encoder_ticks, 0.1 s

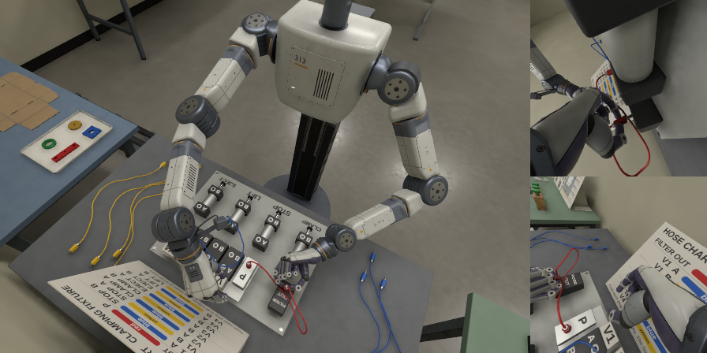R joints 74 3 -69 36 92 -55 -13, 708 53 150, -23 26 -94, 75 66 0, 21, tips 15 22 124, 15 72 125, 6 43 74, -10 40 66, -22 40 59. L joints 14 41 -39 98 -10 -7 -24, 617 195 73, 94 15 -29, -18 98 -9, 2, tips 17 -34 107, 20 -57 109, 6 -45 63, -10 -43 56, -22 -42 51. Torso joints 764. Base. Camera 814 211 897, -51 -26 -82, -50 87 3
2885,2081,1262,2459,3094,1417,1901,21,15,22,124,15,72,125,6,43,74,-10,40,66,-22,40,59,2208,2512,1608,3164,1933,1964,1775,2,17,-34,107,20,-57,109,6,-45,63,-10,-43,56,-22,-42,51,764,0,0,2048

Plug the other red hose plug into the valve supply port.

2886,2079,1262,2456,3095,1416,1899,21,15,22,124,15,72,125,7,44,74,-10,40,66,-21,40,59,2194,2507,1616,3158,1925,1972,1772,0,19,-50,98,21,-40,99,6,-45,63,-10,-43,56,-21,-42,51,764,0,0,2048
